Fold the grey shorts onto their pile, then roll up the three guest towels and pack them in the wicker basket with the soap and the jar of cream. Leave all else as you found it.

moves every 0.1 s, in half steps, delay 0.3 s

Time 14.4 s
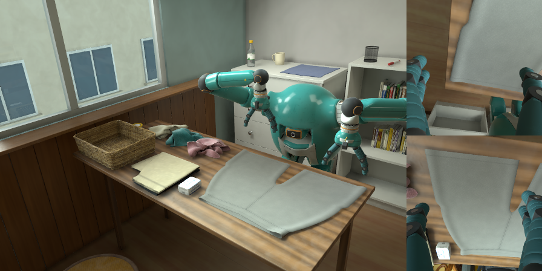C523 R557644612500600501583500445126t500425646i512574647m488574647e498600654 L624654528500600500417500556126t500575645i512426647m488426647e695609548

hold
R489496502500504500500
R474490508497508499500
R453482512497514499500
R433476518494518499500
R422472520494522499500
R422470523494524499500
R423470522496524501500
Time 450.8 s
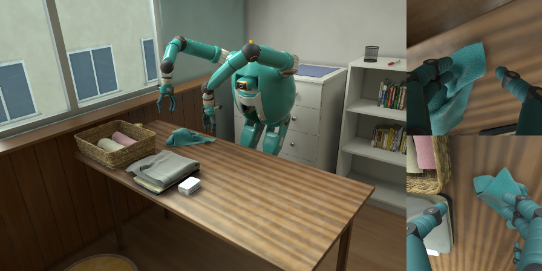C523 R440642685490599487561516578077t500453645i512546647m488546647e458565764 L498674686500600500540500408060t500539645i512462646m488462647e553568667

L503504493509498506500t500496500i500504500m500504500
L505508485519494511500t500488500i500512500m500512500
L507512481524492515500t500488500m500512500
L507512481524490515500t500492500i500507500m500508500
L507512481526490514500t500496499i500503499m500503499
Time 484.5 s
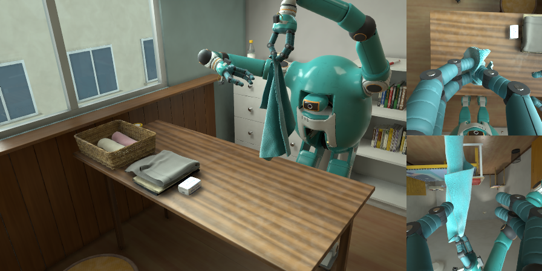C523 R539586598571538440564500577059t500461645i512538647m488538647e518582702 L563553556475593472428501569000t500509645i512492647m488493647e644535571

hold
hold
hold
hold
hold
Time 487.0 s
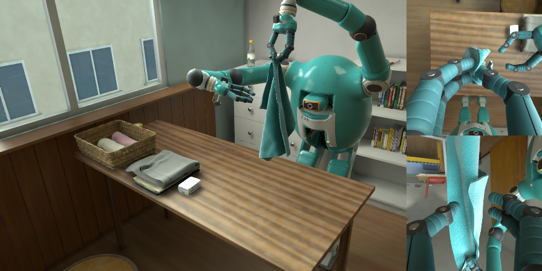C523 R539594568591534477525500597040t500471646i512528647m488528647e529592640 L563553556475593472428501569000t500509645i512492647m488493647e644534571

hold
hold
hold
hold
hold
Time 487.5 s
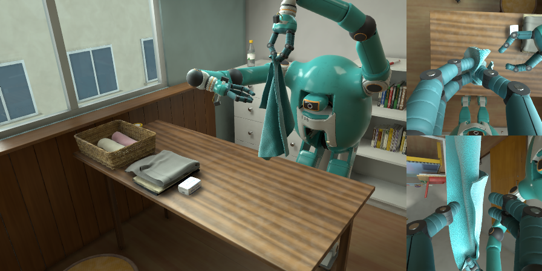C523 R539594568591534477525500597040t500471646i512528647m488528647e529592640 L563553556475593472428501569000t500509645i512492647m488493647e644534571

hold
hold
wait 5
R508504497
R518508495
R529512493
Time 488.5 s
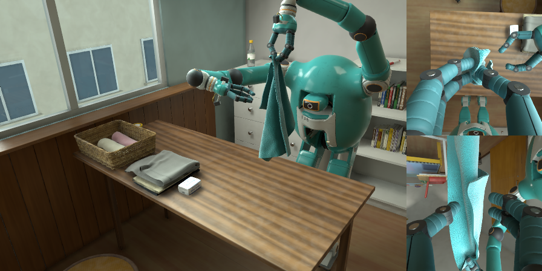C523 R539594568591534477525500597040t500471646i512528647m488528647e529592640 L563553556475593472428501569000t500509645i512492647m488493647e644534571

R536514493
R539516491e492534510
R538516489
R532514491
R523508495
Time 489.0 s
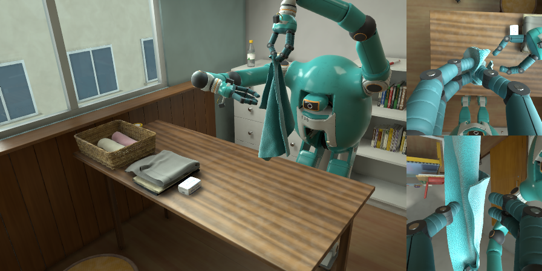C523 R546597567591535477525500597040t500471646i512528647m488528647e527598644 L563553556475593472428501569000t500509645i512492647m488493647e644534571

R511504498
hold
hold
R500502500
hold
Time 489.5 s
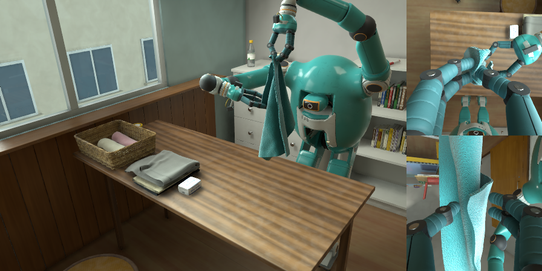C523 R552600565591534477525500597040t500471646i512528647m488528647e526602644 L563553556475593472428501569000t500509645i512492647m488493647e644534571

R500500500
hold
hold
hold
hold
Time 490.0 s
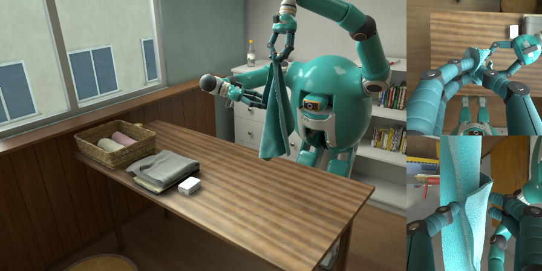C523 R552600565591534477525500597040t500471646i512528647m488528647e526602644 L563553556475593472428501569000t500509645i512492647m488493647e644534571

hold
hold
Rt500505500i500495500m500495500
hold
Rt500505500i500495500m500495500
Rt500505500i500495500m500495500
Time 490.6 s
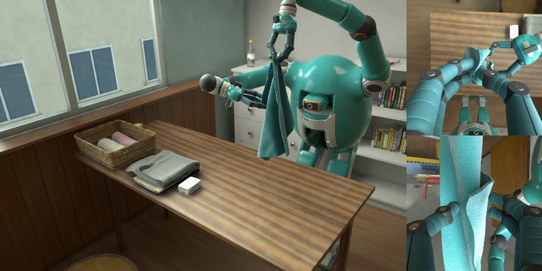C523 R552600565591534477525500597038t500472646i512527647m488527647e526602644 L563553556475593472428501569000t500509645i512492647m488493647e644534571

Rt500505500i500495500m500495500
Rt500505500i500495500m500495500
Rt500505500i500495500m500495500
Rt500505500i500495500m500495500
Rt500505500i500495500m500495500
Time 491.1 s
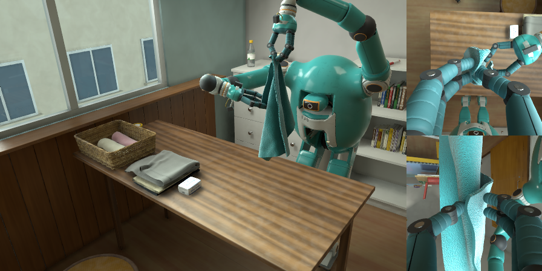C523 R552600565591534477525500597022t500480645i512519647m488519647e526602644 L563553556475593472428501569000t500509645i512492647m488493647e644534571

Rt500505500i500495500m500495500
Rt500505500i500495500m500495500
Rt500505500i500494500m500495500
Rt500505500i500494500m500495500
Rt500505500i500494500m500495500
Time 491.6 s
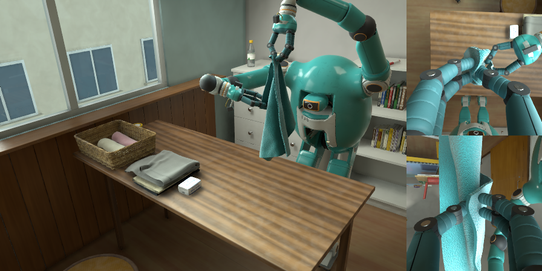C523 R552600565591534477525500597007t500488645i512512647m488512647e526602644 L563553556475593472428501569000t500509645i512492647m488493647e644534571

Rt500505500i500494500m500494500
Rt500502499i500492499m500493499
Ri500491498m500492499
Rt500505498i500494497m500496498
Rt500511496i500492496m500493497
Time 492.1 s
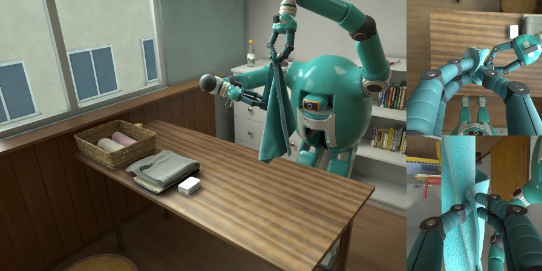C523 R552600565591534477525500597001t500490647i512508649m488508648e526602644 L563553556475593472428501569000t500509645i512492647m488493647e644534571

Rt500516493i500489494m500490494
Rt500518492i500486493m500487494
Rm500488494
hold
hold
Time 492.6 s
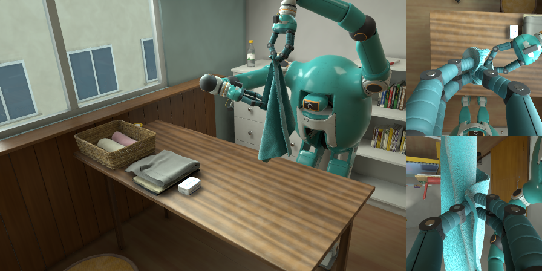C523 R552600565591534477525500597000t500490647i512507648m488507647e526602644 L563553556475593472428501569000t500509645i512492647m488493647e644534571

hold
hold
hold
hold
hold
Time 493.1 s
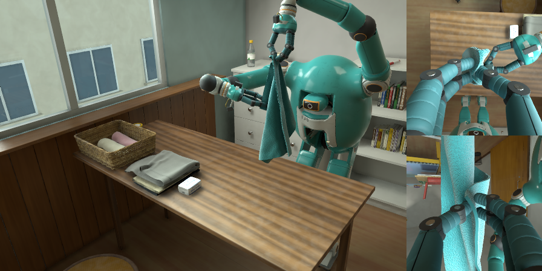C523 R552600565591534477525500597000t500490646i512507648m488507648e526602644 L563553556475593472428501569000t500509645i512492647m488493647e644534571

hold
hold
hold
hold
hold
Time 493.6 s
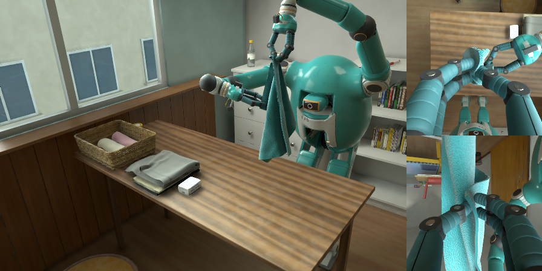C523 R552600565591534477525500597000t500490646i512507648m488507648e526602644 L563553556475593472428501569000t500509645i512492647m488493647e644534571

hold
hold
hold
hold
hold
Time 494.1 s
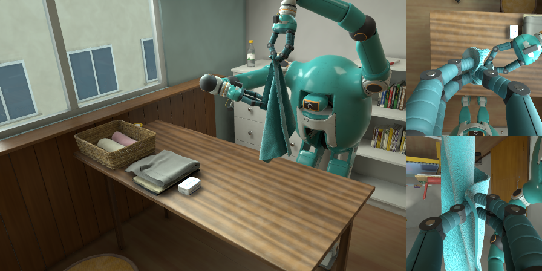C523 R552600565591534477525500597000t500490646i512507648m488507648e526602644 L563553556475593472428501569000t500509645i512492647m488493647e644534571

hold
hold
hold
hold
hold
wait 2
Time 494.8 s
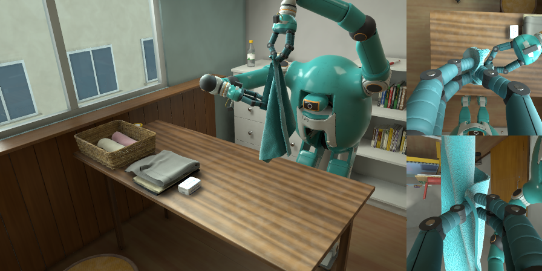C523 R552600565591534477525500597000t500490646i512507648m488507648e526602644 L563553556475593472428501569000t500509645i512492647m488493647e644534571

hold
hold
R491492501498504508500 L501500494502494506500
R484486501495510515500 L500500488503486512500
R481482503496514519500 L499500484504484514500
R481482503498514518500 L499502484504484514500
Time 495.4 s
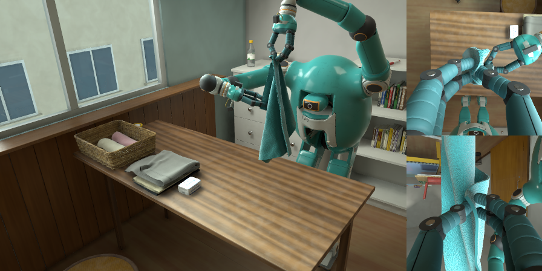C523 R552600565591535476525500597000t500490646i512507648m488507648e526601645 L563553556475593472428501569000t500509645i512492647m488493647e645534570

R481482503498512518500 L500500486504484514500
R481484503495512518500 L500500486504484514500
R481482503495514518500 L499500484504484514500
R481482503496514519500 L498500487504486514500
R481482503498512518500 L498500487504486514500
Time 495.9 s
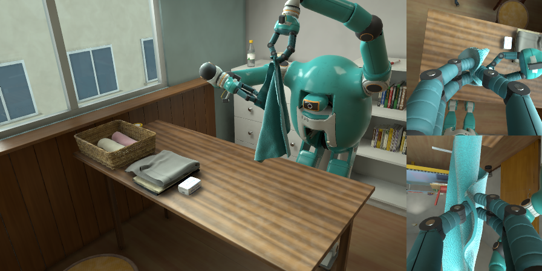C523 R547595565580549465535508593000t500490647i512507648m488507647e523596651 L563553552467590472419489557000t500509645i512492647m488493647e649534566

R482482502498512518500 L500502486504484514500
R482484502495514518500 L500502486504484514500
R481482503495514518500e491472527 L500500486505484516500
R481482503498512518500e497474524 L498500487504484514500
R481482503498512518500 L499500484503484515500
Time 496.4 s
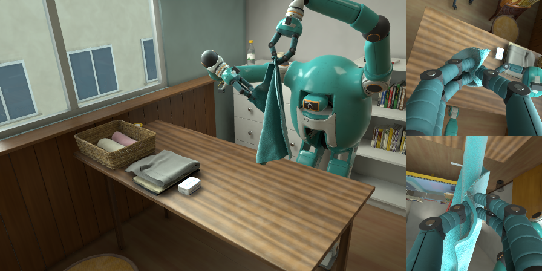C523 R541591566566560455544518588000t500490647i512507648m488507647e521590657 L562553548460587470414476544000t500509645i512493647m488493647e654534562

R482486498496514519500 L495506482504484517500
R480488494494516520500 L496514479505482516500
R481486493495516522500 L495516477505482516500
R480484492495516522500 L495516477504482517500
R482486490495514522500 L493516478504482517500
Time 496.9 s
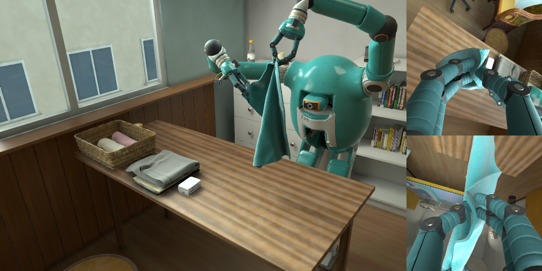C523 R536587566548568445551529581000t500490647i512507648m488506647e520584662 L561554544453582467413462530000t500509645i512493647m488493647e658535559

R480486492497514521500 L493518478505482516500
R478488493497516521500 L494518476505480516500
R481486493495516522500 L492516477507480517500
R483486492495516522500 L493516478505482518500
R482486490494516520500 L495516477504482517500e509500496
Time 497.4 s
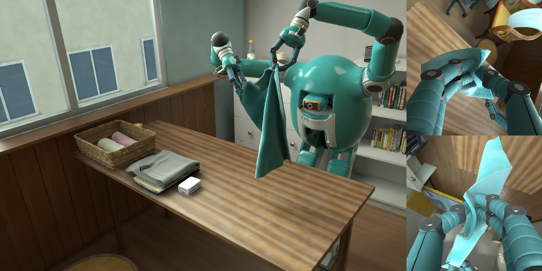C523 R530584563526574438554543573000t500490647i512507648m488506647e520579663 L559559538447576462416448513000t500509645i512493647m488493647e662537555

R480488492494516520500 L495516477504482517500
R480488492495514522500 L491516479505482516500
R486490490497514521500 L491518479505482516500
R490498488498514518500 L492520481504484514500
R490498485495514518500 L492520481504484514500
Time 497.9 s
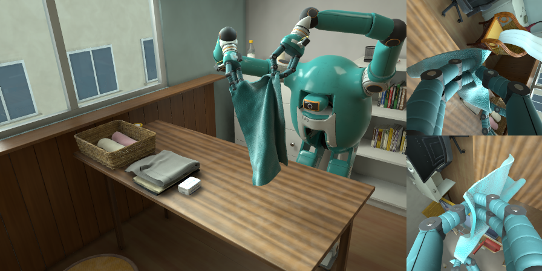C523 R524580561501574432554556562000t500490647i512507648m488506647e521575665 L557563531443569455424435496000t500509645i512493647m488493647e664538554

R490500485496512519500e505486497 L492520481504484514500
R491500487496512519500 L491520482503486515500
R491498487495514518500 L492520481503484515500
R490498485497514517500 L492520481504484514500
R490500485498512518500 L491520482504484514500
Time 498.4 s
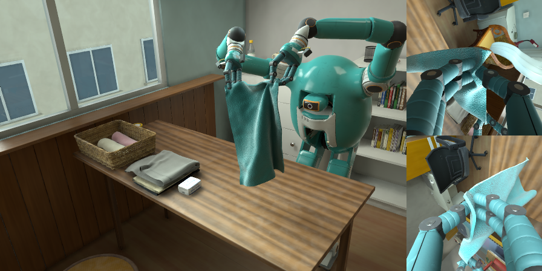C523 R520580557480570432550567555000t500490647i512507648m488506647e522572663 L554568526442564450435426482000t500509645i512493647m488493647e663540552

R490500485496512519500 L491520482504484514500
R491500487496514519500 L491520482504484514500
R491498487496514519500 L491520482504484514500
R490500485495512518500 L491520482504484514500
R490500485497512517500 L491520479504484514500
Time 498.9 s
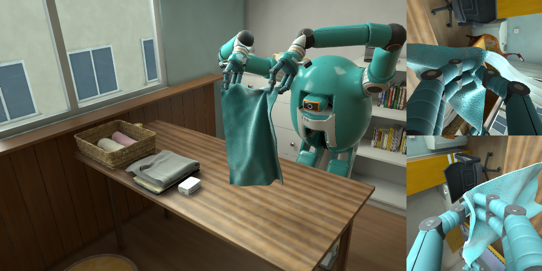C523 R517579554461563433544577546000t500490647i512507648m488506647e524571660 L552573521442558443449419470000t500509645i512493647m488493647e661542551

R491502487497512517500 L492518481503486512500e488504500
R496500491498508511500 L495512489501492509500
hold
hold
hold
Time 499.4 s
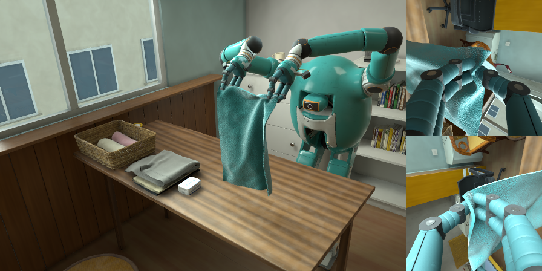C523 R514579550444553436536585539000t500490647i512507648m488506646e526570655 L549578516443553437464415461000t500509645i512493647m488493647e658543551

hold
L500500500
hold
hold
hold
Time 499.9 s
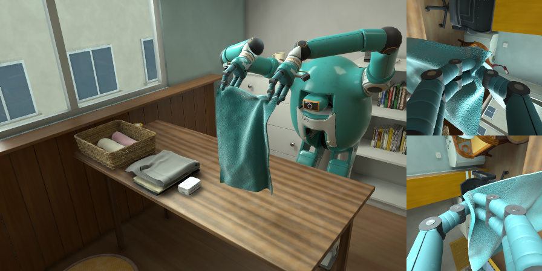C523 R514579550443553437536585539000t500490647i512507648m488506646e526570655 L549578516443553437465415461000t500509645i512493647m488493647e658543551

hold
hold
hold
hold
hold
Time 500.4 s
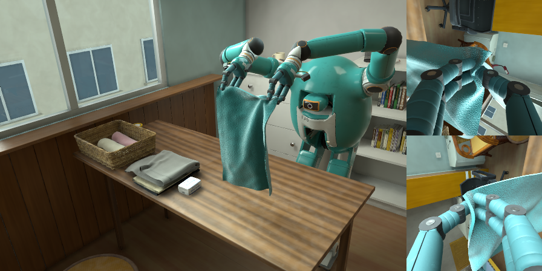C523 R514579550444553437536585539000t500490647i512507648m488506646e526570655 L549578516443553437465415461000t500509645i512493647m488493647e658544551

hold
hold
hold
hold
hold
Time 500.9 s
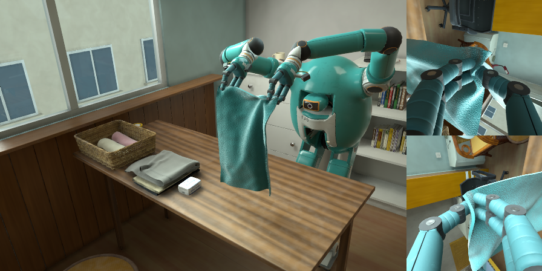C523 R514579550443553437536585539000t500490647i512507648m488506646e526570655 L549578516443553437464415461000t500509645i512493647m488493647e658544551

hold
hold
hold
hold
hold
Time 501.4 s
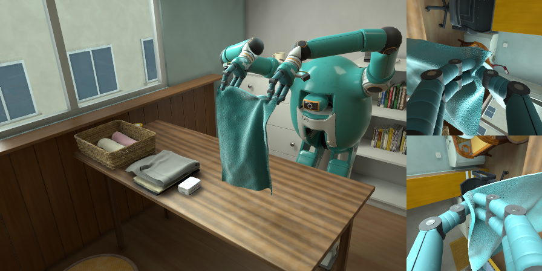C523 R514579550443553437536585539000t500490647i512507648m488506646e526570655 L549578516443553437464415461000t500509645i512493647m488493647e658544551

hold
hold
hold
hold
hold
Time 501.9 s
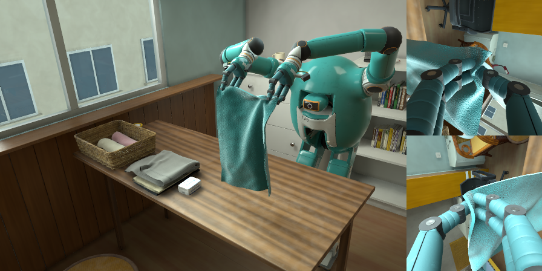C523 R514579550444553437536585539000t500490647i512507648m488506646e526570655 L549578516443553437464415461000t500509645i512493647m488493647e658544551

hold
hold
hold
hold
hold
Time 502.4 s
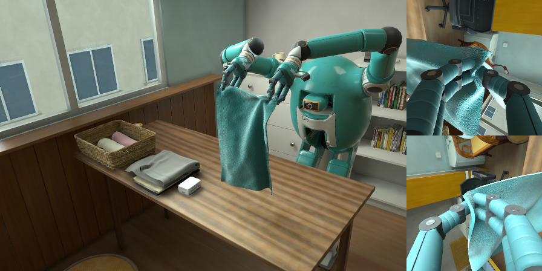C523 R514579550444553437536585539000t500490647i512507648m488506646e526570655 L549578516443553437465415461000t500509645i512493647m488493647e658544551

hold
hold
R487506487499500503500 L488506486
R475512476 L478510474498498501500
R467516469498502501500 L472516465
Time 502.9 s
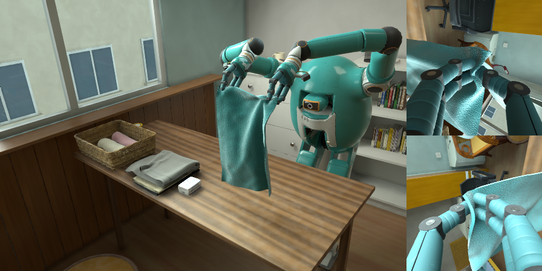C523 R514579550444553437536585539000t500490647i512507648m488506646e526570655 L549578516443553437465415461000t500509645i512493647m488493647e658544551

R467514469497502502500 L472514465498500501500
R471514471 L474512467498500504500
R476516475498500504500 L477516472
R490530492500500500500 L493530490500500500500
R507546510503500498500 L510546508502500496500
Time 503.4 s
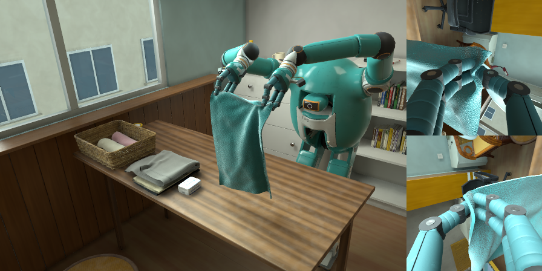C523 R506583542442551436534586538000t500490647i512507648m488506646e527573650 L542582507443551436466414462000t500509645i512493647m488493647e651549550

R513552520505500497500 L519552518505500497500e514500493
R517554522504500495500 L521554522507500496500e516498495
R523554528507500493500 L528552527507500493500
R530552535511500491500 L532554534511500491500
R534550540511500491500 L535552539512500490500
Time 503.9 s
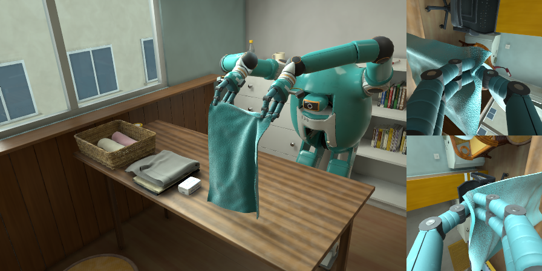C523 R507594544443554438536584540000t500490647i512507648m488506646e525578652 L544593509444554438464416460000t500509645i512493647m488492647e652551548

R534550540511500491500 L535550542512500490500
R535552539512500490500 L534550540512500490500
R534552537512500490500 L535552539512500490500
R534552537512500490500 L535552539511498491500e507496500
R534550537512500490500e493506514 L534550540511498491500
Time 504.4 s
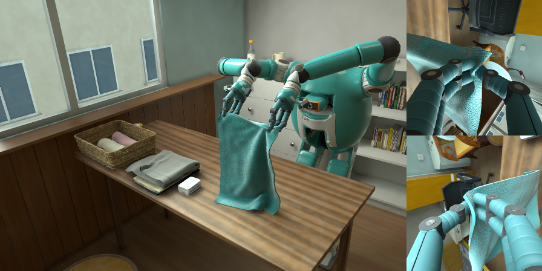C523 R516608555448564443543577548000t500490647i512507648m488506646e522581657 L553607519449565444456424452000t500508645i512493647m488492647e656551546

R534552540512500490500 L534550540512500490500
R532550538511500491500 L535550539512500490500
R534552537511500491500 L534550540512500490500
R534552537512500490500 L534552540512500490500
R534552540512500490500 L534552540512500490500
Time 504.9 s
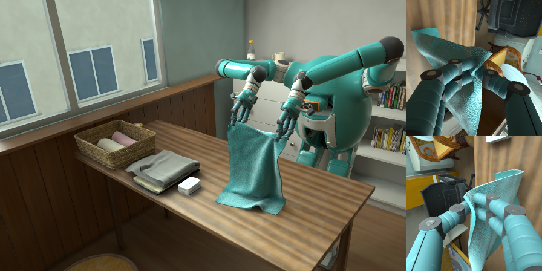C523 R526622565455574450549567555000t500490647i512507648m488506647e520584661 L563621530455574450450433445000t500508645i512493647m488492647e658552544

R535552539512500490500 L535552539512500490500e499506496
R535552539511500488500 L535550539512500490500e496506498
R534550537513500487500 L534550540514500488500e497510495
R532552538516500487500 L534552540516500487500e496514493
R534548537514500488500 L534546540514500488500
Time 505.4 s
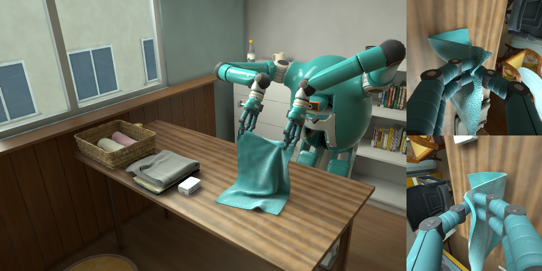C523 R536636576462583458555556561000t500490647i512507648m488506647e519588664 L573635540463583459444444438000t500508645i512493647m488492647e658554543

R535550539514500488500 L536548541514500488500
R535552539514500488500 L535550539514500488500
R534550537513500487500 L534550540514500488500
R532552538515500486500 L534550540515500486500
R532550538514500488500 L534548540515500486500t500488495e486516497
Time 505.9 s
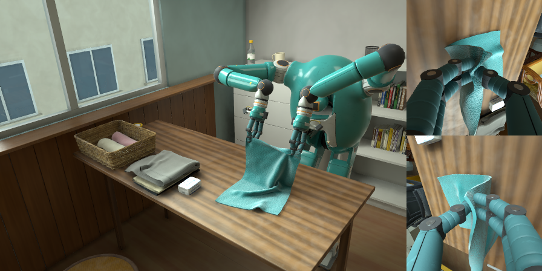C523 R545650586472591469561542568000t500490647i512507648m488506647e518594664 L582649551472591470439459432000t500508645i512492647m488492647e657558541

R535550539514500488500 L534550540514500488500e485516495
R535550539514500488500 L535550539514500488500
R534552537514500488500 L535550539514500488500
R534552537513500487500 L534548537514500488500
R531548537515500486500 L531548537516500487500
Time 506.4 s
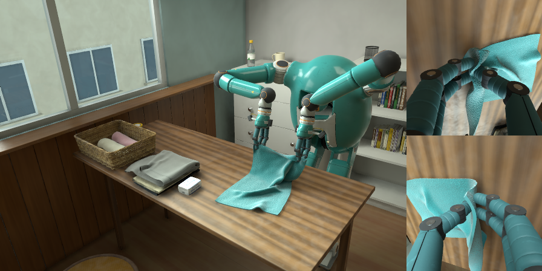C523 R555664597483597481565525572000t500490647i512507648m488506647e518600665 L592663562484597482435476428000t500507645i512492647m488492647e654563539

R524538530518500483500 L524538530518500483500
R515526519523500480500 L517526518521500481500
R512520514525500479500 L513520513525500479500
R512518511523500480500 L510518512523500480500
R509512506515500486500e502502492 L505510508516500487500e494516499
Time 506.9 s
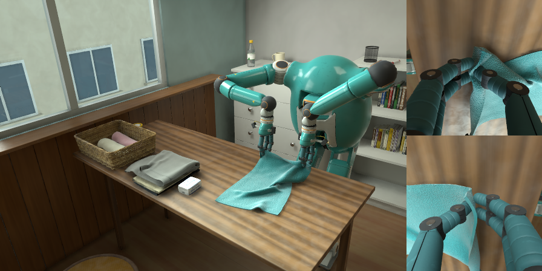C523 R563675606497600497567504574000t500490647i512507648m488506647e518607665 L600674571498600497433496426000t500507644i512492648m488491647e651571537

Re501496497
hold
hold
hold
hold
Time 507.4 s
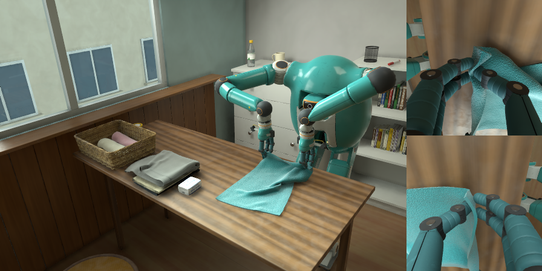C523 R565678608507599508567489573000t500490647i512507648m488506647e518608664 L602676573507599508433511426000t500507644i512491648m488491647e651575536

hold
R495500496508500495500 L495504492507500493500
R489502490518500488500 L489508483515500486500
R488504486522500483500 L487508480520500482500
R488502486521500481500 L487504484521500484500
R490502488521500481500 L488502486521500481500
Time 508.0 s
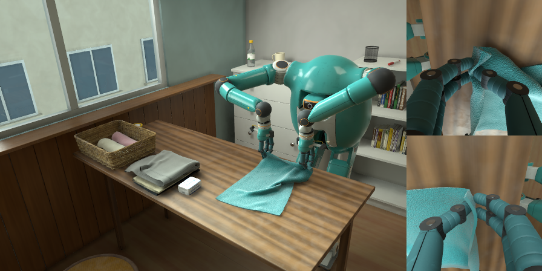C523 R564678607512598514566482572000t500490647i512507648m488506647e519609662 L601677571513598513434519427000t500506644i512491648m488491647e650578536

R490504488521500481500 L488504486521500481500
R483510482523500480500 L483510482523500480500
R479514478523500480500 L482514476523500480500
R479516478525500479500 L478516474525500479500
R481516479523500480500 L479518475523500480500
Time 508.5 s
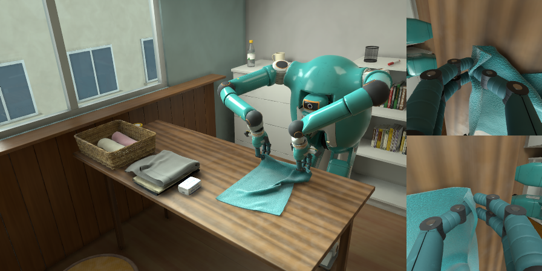C523 R560679603529590533561456566000t500491646i512507648m488506647e523613654 L597678567530590533440544433000t500506644i512491648m488491648e645589536

R485516481517500486500 L482518480516500485500
R486514485511500491500 L487514484509500492500
R487514487506500494500 L488512486506500494500
R491514489505500497500 L490514488506500494500
R494508494
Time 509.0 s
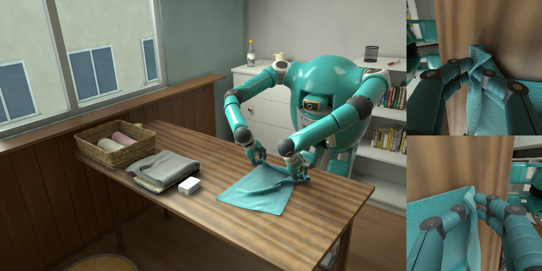C523 R556682598543577548552436557000t500491646i512507648m488506647e530619643 L593682562543577547448564443000t500506644i512491648m488491648e635604543

R498502497502500499500 L498504497
hold
hold
hold
R500500500489500509500t500516493i500487494 L503498501489500509500
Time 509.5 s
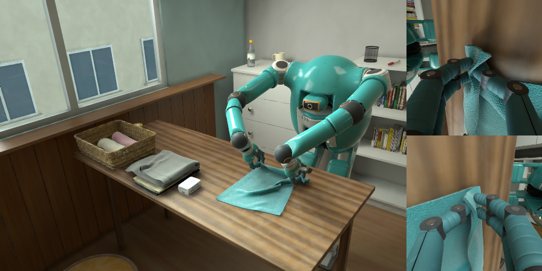C523 R555684597545574550550433555000t500491646i512507648m488506647e533620639 L591684561545575550450567445000t500506644i512491648m488491648e632608546

R501500502477498520500t500507496i500495497m500497498e466474536 L505498504479500519500t500499498i500504496m500504496
R501496502472498523500t500490499i500511499m500513500 L503494505472500523500t500514501i500489499m500490499
R500496500474500522500t500479499i500522499m500523500 L499498503472500523500t500525502i500480499m500480499
R499498498474500522500t500477500i500524500m500524500 L499498498475500524500t500525502i500478500m500478500
R498500497472500523500t500485500i500516500m500515500 L499500498477500523500t500516501i500486500m500486500
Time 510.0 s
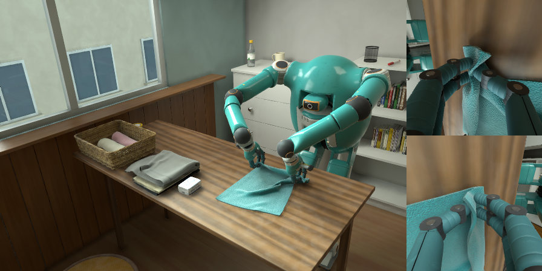C523 R555684597535585540557447563002t500489646i512509647m488509647e528616645 L592684561536585539443553437003t500509644i512489647m488489646e638600541

R499500496474500522500 L499500498477500523500t500506500
R499502498477500520500 L499500498475500521500
R499502498479500519500 L497500499479500519500e507462500
R498500497481500515500 L497502499482500517500
R496496498484500513500 L498498497484500513500
